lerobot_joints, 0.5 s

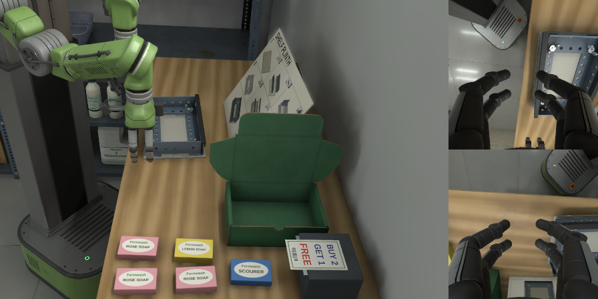R joints -3 -1 46 67 122 146 -7, 520 -175 95, 0 0 -100, -66 75 0, 39, tips 19 -28 147, 18 28 147, -18 28 147, -18 -28 147. L joints -41 -35 71 81 113 156 16, 325 -14 127, 0 -1 -100, 75 67 0, 40, tips 18 28 146, 18 -28 147, -18 -28 146, -18 28 147. Torso joints 843. Base. Camera 1151 -818 791, -42 68 -61, 82 56 6
{"right_j1.pos": -3.0, "right_j2.pos": -0.8, "right_j3.pos": 45.6, "right_j4.pos": 67.0, "right_j5.pos": 121.6, "right_j6.pos": 145.8, "right_j7.pos": -6.7, "right_grip.pos": 31, "right_thumb_x.pos": 18.9, "right_thumb_y.pos": -27.6, "right_thumb_z.pos": 146.6, "right_index_x.pos": 18.4, "right_index_y.pos": 27.6, "right_index_z.pos": 146.6, "right_middle_x.pos": -18.4, "right_middle_y.pos": 27.7, "right_middle_z.pos": 146.6, "right_ring_x.pos": -18.4, "right_ring_y.pos": -27.9, "right_ring_z.pos": 146.5, "left_j1.pos": -40.7, "left_j2.pos": -35.1, "left_j3.pos": 70.5, "left_j4.pos": 80.9, "left_j5.pos": 113.3, "left_j6.pos": 156.0, "left_j7.pos": 15.6, "left_grip.pos": 32, "left_thumb_x.pos": 18.4, "left_thumb_y.pos": 27.7, "left_thumb_z.pos": 146.3, "left_index_x.pos": 18.4, "left_index_y.pos": -28.1, "left_index_z.pos": 146.7, "left_middle_x.pos": -18.4, "left_middle_y.pos": -28.2, "left_middle_z.pos": 146.3, "left_ring_x.pos": -18.4, "left_ring_y.pos": 27.8, "left_ring_z.pos": 146.8, "t1.pos": 842.8, "forward.pos": 0.0, "left.pos": 0.0, "turn_left.pos": 0.0}

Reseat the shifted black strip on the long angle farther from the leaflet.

{"right_j1.pos": -3.0, "right_j2.pos": -0.7, "right_j3.pos": 45.5, "right_j4.pos": 67.0, "right_j5.pos": 121.7, "right_j6.pos": 145.7, "right_j7.pos": -6.6, "right_grip.pos": 31, "right_thumb_x.pos": 18.9, "right_thumb_y.pos": -27.7, "right_thumb_z.pos": 146.6, "right_index_x.pos": 18.4, "right_index_y.pos": 27.7, "right_index_z.pos": 146.5, "right_middle_x.pos": -18.4, "right_middle_y.pos": 27.9, "right_middle_z.pos": 146.5, "right_ring_x.pos": -18.4, "right_ring_y.pos": -28.0, "right_ring_z.pos": 146.5, "left_j1.pos": -45.0, "left_j2.pos": -42.0, "left_j3.pos": 76.3, "left_j4.pos": 82.8, "left_j5.pos": 109.1, "left_j6.pos": 160.3, "left_j7.pos": 15.9, "left_grip.pos": 32, "left_thumb_x.pos": 18.4, "left_thumb_y.pos": 27.8, "left_thumb_z.pos": 146.3, "left_index_x.pos": 18.4, "left_index_y.pos": -28.3, "left_index_z.pos": 146.6, "left_middle_x.pos": -18.4, "left_middle_y.pos": -28.3, "left_middle_z.pos": 146.2, "left_ring_x.pos": -18.4, "left_ring_y.pos": 27.9, "left_ring_z.pos": 146.7, "t1.pos": 842.8, "forward.pos": -0.1, "left.pos": 0.1, "turn_left.pos": 0.0}
